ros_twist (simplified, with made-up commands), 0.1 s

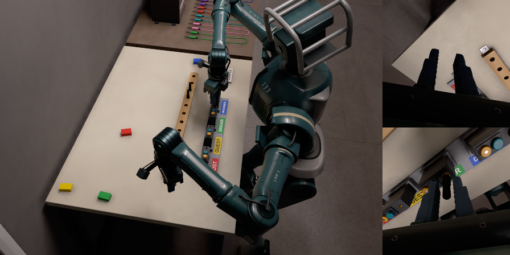R 299 -52 993, 0 -1 -100, -38 -92 1, 20. L 382 410 1055, 1 0 -100, 58 -82 1, 23. Base. Camera 217 989 1995, 11 -65 -75, -98 -18 1

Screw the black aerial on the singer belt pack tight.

right_twist: {linear: {x: 0.000, y: -0.001, z: 0.000}, angular: {x: 0.07, y: 0.05, z: 2.23}}
right_gripper: {position: 0.020}
left_twist: {linear: {x: 0.000, y: 0.000, z: 0.000}, angular: {x: 0.00, y: 0.00, z: 0.00}}
left_gripper: {position: 0.023}
cmd_vel: {linear: {x: 0.000, y: 0.000}, angular: {z: 0.00}}
